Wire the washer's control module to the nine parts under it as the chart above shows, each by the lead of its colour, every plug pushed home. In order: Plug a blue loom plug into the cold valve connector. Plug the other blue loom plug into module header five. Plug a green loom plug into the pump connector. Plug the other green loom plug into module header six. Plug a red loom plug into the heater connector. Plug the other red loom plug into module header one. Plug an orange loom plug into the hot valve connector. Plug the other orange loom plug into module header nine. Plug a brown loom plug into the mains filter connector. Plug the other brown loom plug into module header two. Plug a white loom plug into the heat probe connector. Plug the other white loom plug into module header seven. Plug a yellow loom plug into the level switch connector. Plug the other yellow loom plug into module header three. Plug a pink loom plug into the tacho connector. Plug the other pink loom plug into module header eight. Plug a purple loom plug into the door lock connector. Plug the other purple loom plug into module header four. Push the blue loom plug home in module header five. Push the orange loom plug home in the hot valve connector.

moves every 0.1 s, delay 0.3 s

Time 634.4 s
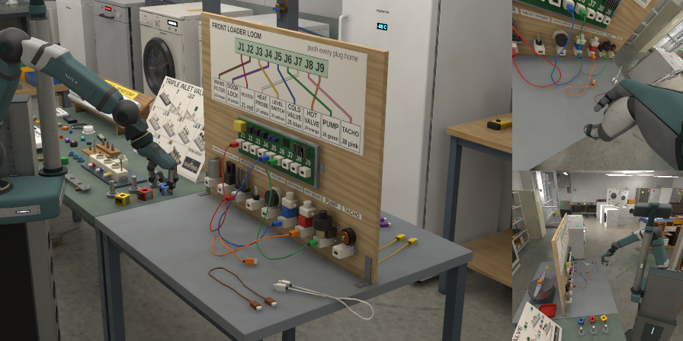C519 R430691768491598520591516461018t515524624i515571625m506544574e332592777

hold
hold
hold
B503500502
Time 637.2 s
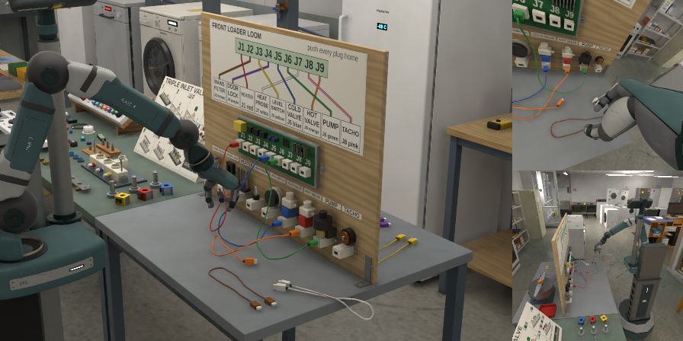C519 R474689724485595527598518491018t515524624i515571625m506544574e380591684

B534501519
B527501516
R499500500 B521501512
B513501507
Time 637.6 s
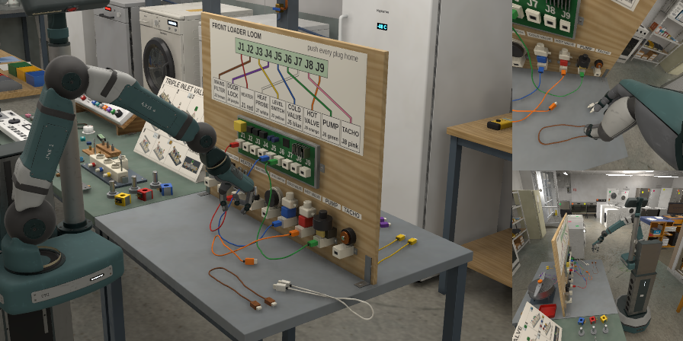C519 R483689719483595525598518500018t515524624i515571625m506544574e393591671

B506501503
hold
hold
hold
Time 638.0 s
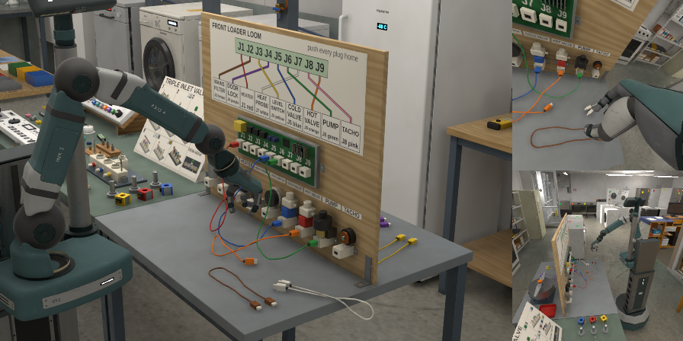C519 R488689716482595525598518503018t515524624i515571625m506544574e400591665

hold
hold
hold
hold
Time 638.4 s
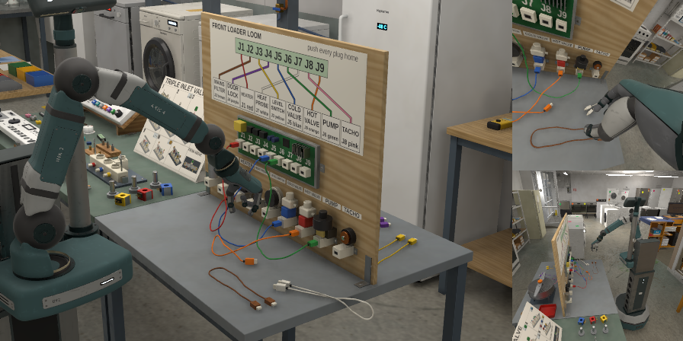C519 R488689716482595525598518503018t515524624i515571625m506544574e400591665

hold
R499503505498494497500 B500500500
R497506510496487494500
R496509515494481491500
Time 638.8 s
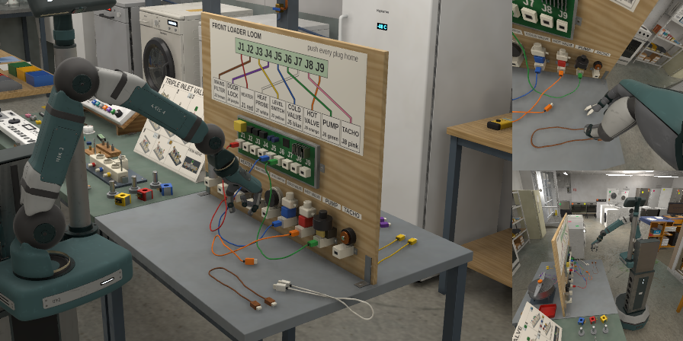C519 R488689716482595525598518504018t515524624i515571625m506544574e400591665

R495511519493478489500
R493513522493476487500
R492513522492475486500
R492513521492476486500
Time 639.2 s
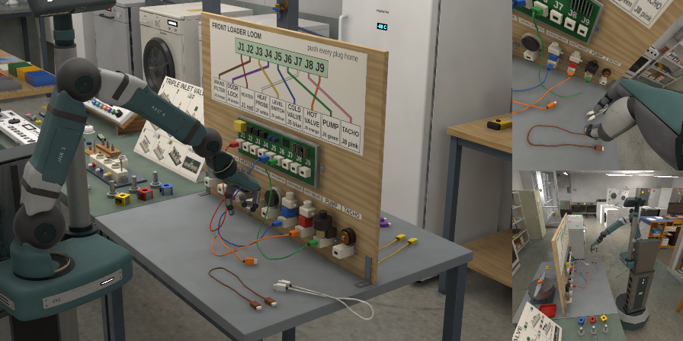C519 R487692721488598515597509524018t515524624i515571625m506544574e401592667

R492513522492476486500
R490514522492476485500
R490514521492477485500
R489514521492477484500
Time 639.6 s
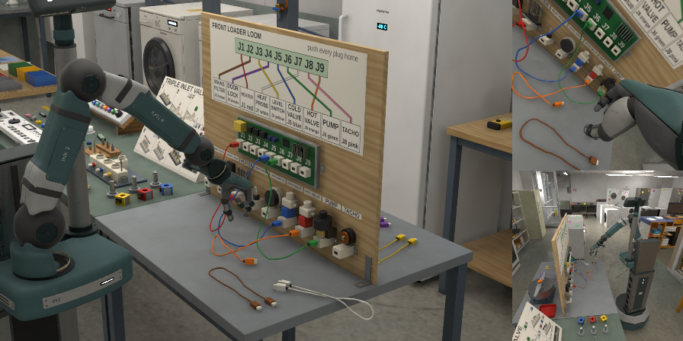C519 R485698729505600501582495557018t515524624i515571625m506544574e402593670

R489514521492477483500
R489514520492478483500
R488515520491479483500
R488515520491479482500
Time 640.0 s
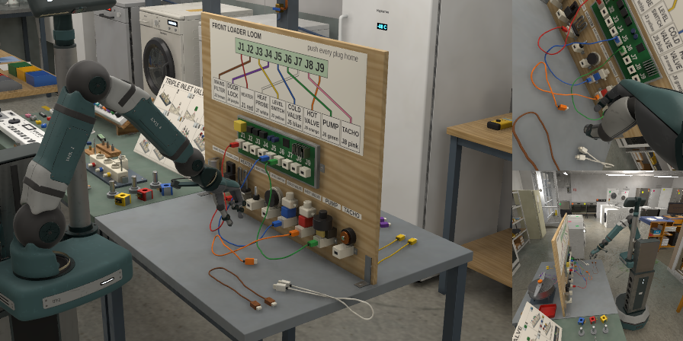C519 R482704738530595493555489583018t515524624i515571625m506544574e404595675

R487517519492479482500
R484526515492481482500
R483535510493484484500
R485536502496490490500
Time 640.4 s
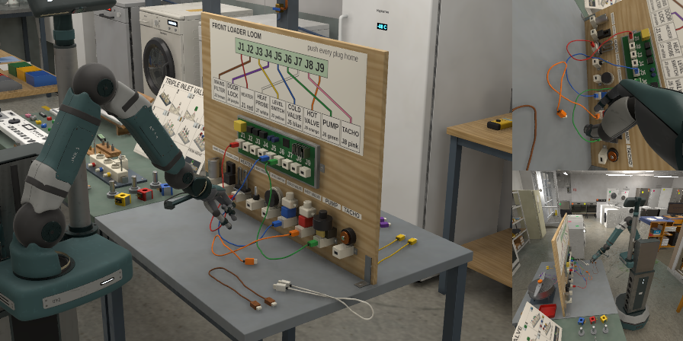C519 R479710746556583495522491597018t515524624i515571625m506544574e406597681

R489530496
R494517496
R497506499
R499501500500500500500
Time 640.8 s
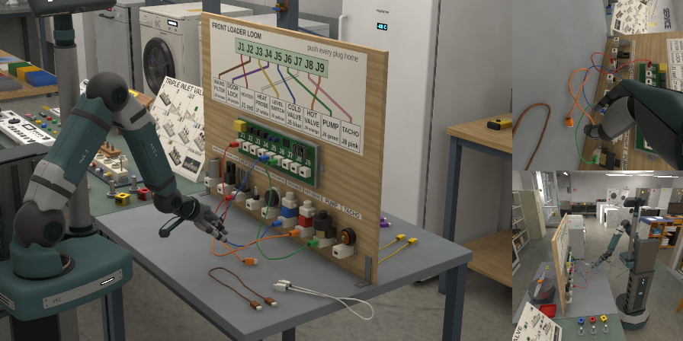C519 R474723750571570501502498600018t515524624i515571625m506544574e411604691

hold
R502500500
R510506504499501501500
R519513508499502501500
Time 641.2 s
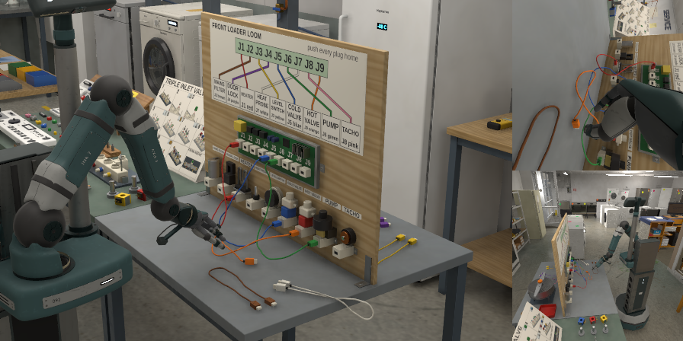C519 R472726749571570501501497600018t515524624i515571625m506544574e413607693

R526519510499502501500
R530521511499503501500
R527524508499502501500
R521525505499502500500
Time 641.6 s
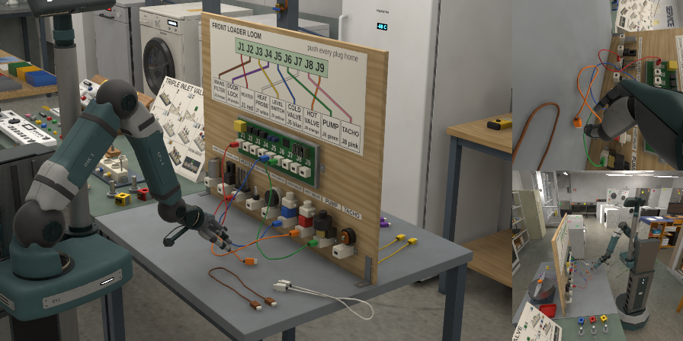C519 R477729750570571499503498600018t515524624i515571625m506544574e416610695

R514520502
R507513500500501500500
R502506500
R501501500
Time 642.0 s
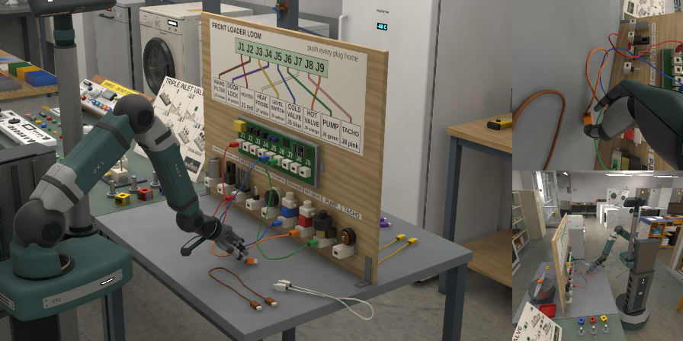C519 R489741754569572495507500600018t515524624i515571625m506544574e424620700

hold
hold
Rt500504500i500495500
hold
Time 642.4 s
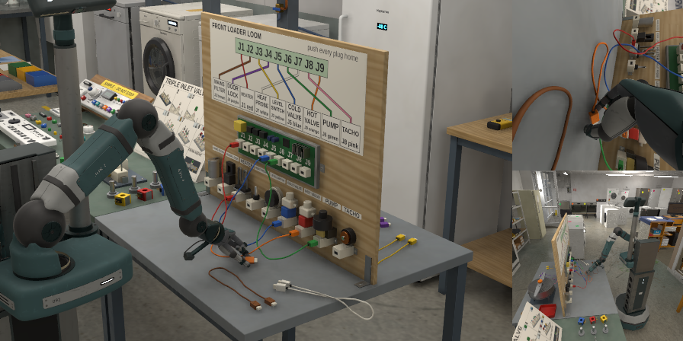C519 R490743754569572495507500600018t515524624i515571625m506544574e426623701

Rt500504500i500495500
Rt500504500i500495500
Ri500495500
Rt500504500i500495500
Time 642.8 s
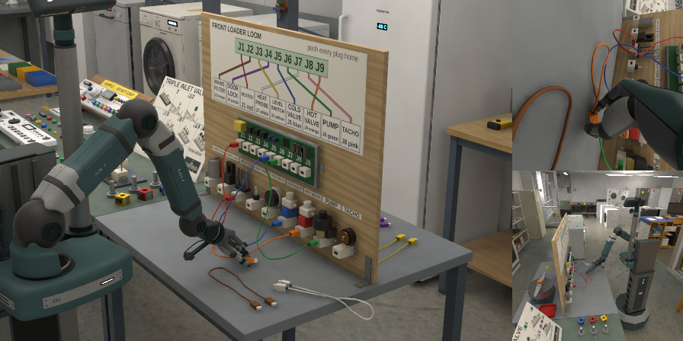C519 R490743754569572495507500600013t515527624i515567625m506544574e426623701

Rt500504500i500495500
Ri501495500
Rt500504500i501494500
Rt500504500i501494500
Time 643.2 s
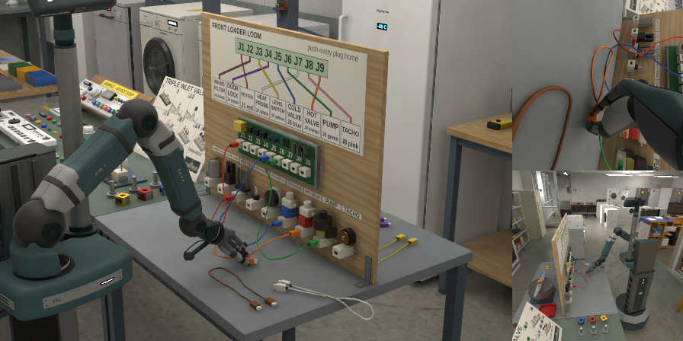C519 R490743754569572495507500600007t515531624i515561626m506544574e426623701

Rt500503499i500495498
Rt501509498i502490497m500500498
Rt501513496i502487495m500500497
Rm500500497
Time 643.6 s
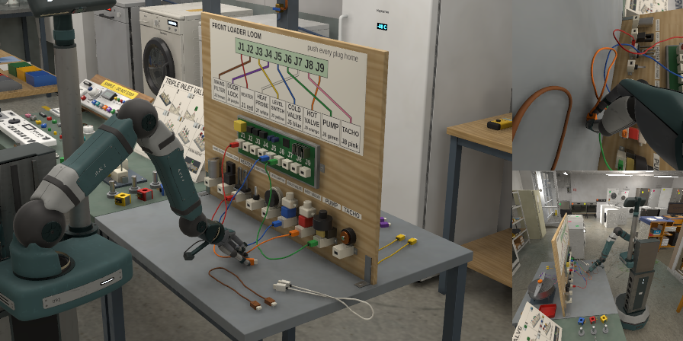C519 R490743754569572495507500600003t515533625i516558626m506544574e426623701

Rm500500497
Rm500500497
Rm500500497
hold
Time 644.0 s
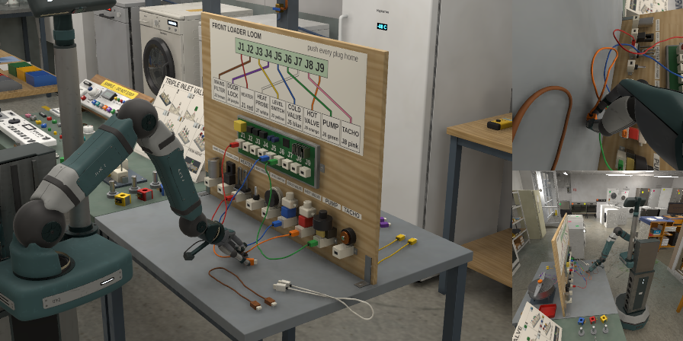C519 R490743754569572495507500600002t515533624i516556626m506544571e426623701

Rm500500497
R499499500t501515496i502486495m500500497
R498493501499499500500t502519494i504481493m500500497
R497485502497497499500t502520493i504480492m500500497
R493474503495495498500
R489465505493492497500t503519493m500501498
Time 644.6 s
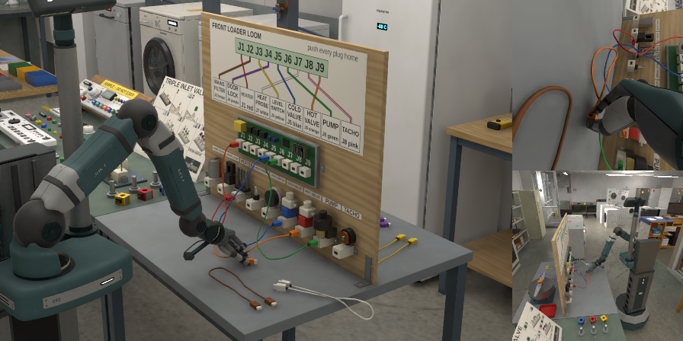C519 R490743754569572495507500600002t515534624i516556626m507544567e426623701

R485461509489488496500i492485493
R481461512487485495500
R477465515485482494500
R475467517484480493500
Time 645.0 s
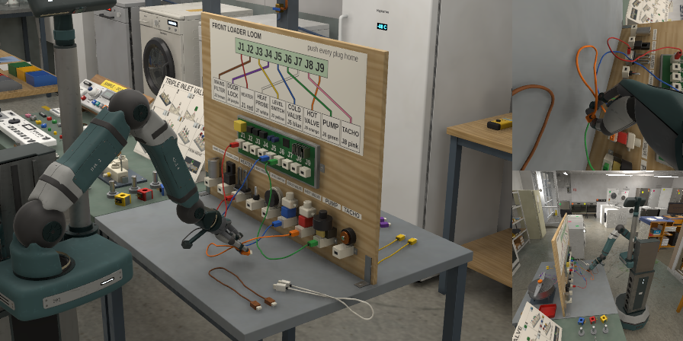C519 R488732755572569495500507600000t509540622i528551625m507544564e421615698

R473468518484478493500i496482492
R472469517484477493500
R472472515484477492500
R472478514485477492500
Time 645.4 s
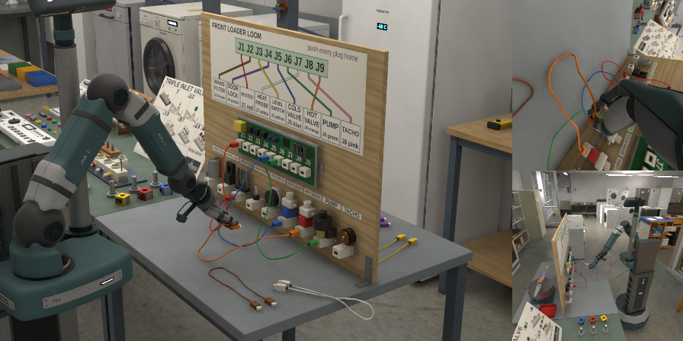C519 R479716762578562500476530592000t506541622i523554626m507545563e410605693

R473491510485477493500
R481501505489483495500
R492503502
R498501500499499500500
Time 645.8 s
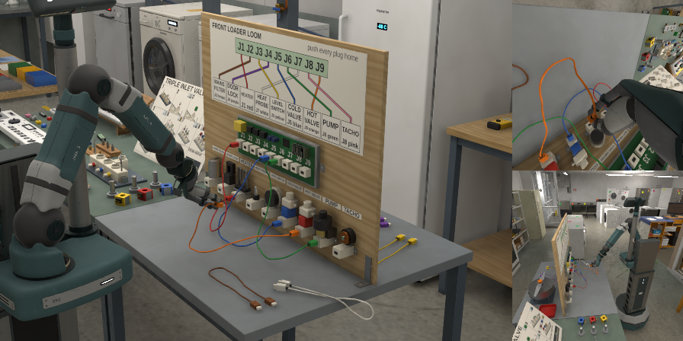C519 R467704769583554515452554569000t506540622i523554626m507545563e401599690

hold
R500499500500500500500
R500500500
hold
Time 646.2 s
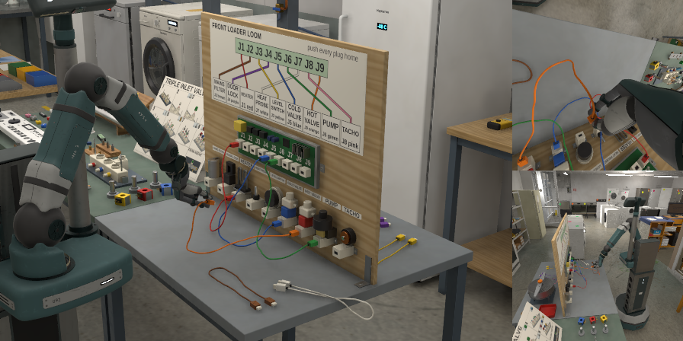C519 R462705771582553522445563555000t506540622i523554626m507545563e399599690

hold
hold
hold
hold
